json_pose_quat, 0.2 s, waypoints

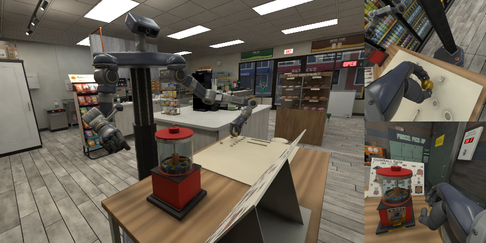R 536 -147 1086, 35 55 -76, 92 -6 38, 8, tips 17 31 106, 18 64 108, 7 43 74, -10 40 66, -21 39 59. L 207 585 949, 0 0 -100, 6 100 0, 24, tips 15 -27 124, 24 -66 125, 6 -66 125, -10 -40 58, -21 -41 53. Base. Camera 1130 -170 1314, -91 35 -22, 37 93 -4
{"right": {"position": [0.536, -0.147, 1.086], "rotation": [0.066, -0.643, -0.683, -0.340], "gripper": 0.008, "thumb": [0.017, 0.031, 0.106], "index": [0.018, 0.064, 0.108], "middle": [0.007, 0.043, 0.074], "ring": [-0.010, 0.040, 0.066], "little": [-0.021, 0.039, 0.059]}, "left": {"position": [0.207, 0.585, 0.949], "rotation": [0.001, 0.032, 0.999, 0.000], "gripper": 0.024, "thumb": [0.015, -0.027, 0.124], "index": [0.024, -0.066, 0.125], "middle": [0.006, -0.066, 0.125], "ring": [-0.010, -0.040, 0.058], "little": [-0.021, -0.041, 0.053]}, "base": [0.000, 0.000, 0.000]}

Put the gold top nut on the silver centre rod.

{"right": {"thumb": [0.018, 0.030, 0.106], "little": [-0.021, 0.040, 0.059]}, "left": {"position": [0.218, 0.569, 0.975], "rotation": [0.003, 0.007, 1.000, 0.001], "gripper": 0.009, "thumb": [0.017, -0.040, 0.121], "index": [0.023, -0.059, 0.123], "middle": [0.006, -0.060, 0.123], "ring": [-0.010, -0.041, 0.057], "little": [-0.021, -0.041, 0.052]}}
